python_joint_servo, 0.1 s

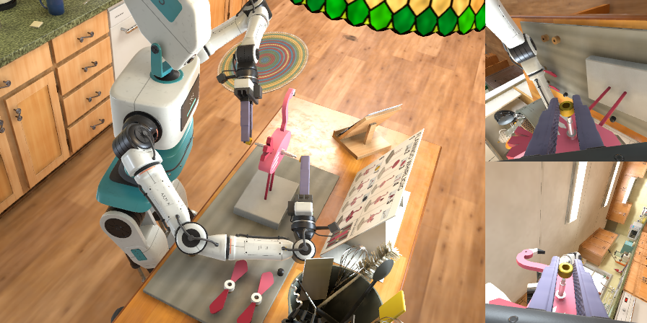R joints 53 34 -43 58 -10 88 -10, 529 -140 230, -14 87 47, 12 49 -87, 22. L joints 124 34 -94 125 -74 40 -87, 345 -90 235, 20 -73 -66, 16 69 -71, 22. Torso joints 346. Base. Camera 480 -1229 1148, -9 75 -66, 98 20 9
right.servo_j([0.916, 0.598, -0.745, 1.019, -0.172, 1.538, -0.179])
right.gripper.move(0.022)
left.servo_j([2.168, 0.591, -1.634, 2.179, -1.300, 0.701, -1.523])
left.gripper.move(0.022)
torso.move(0.346)
base.move(0.000, 0.000, 0.000)

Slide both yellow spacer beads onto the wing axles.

right.servo_j([0.901, 0.612, -0.744, 1.056, -0.168, 1.515, -0.174])
right.gripper.move(0.000)
left.servo_j([2.147, 0.586, -1.626, 2.151, -1.272, 0.717, -1.567])
left.gripper.move(0.000)
